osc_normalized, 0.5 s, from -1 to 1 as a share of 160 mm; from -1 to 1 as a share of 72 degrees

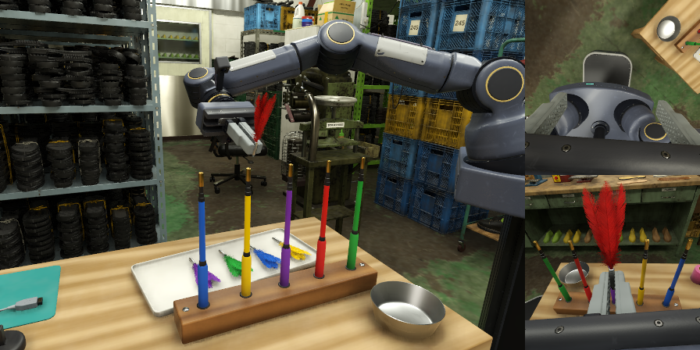R 454 -565 255, 46 81 -37, 87 -49 0, 6. L 308 -32 577, 0 0 -100, 0 -100 0, 110. Camera 985 -269 384, -85 -44 -29, -47 88 3

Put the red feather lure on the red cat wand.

[-0.072, 0.335, 0.107, 0.204, -0.113, -0.004, 1.00, 0.000, 0.000, 0.000, 0.000, 0.000, 0.000, -1.00]
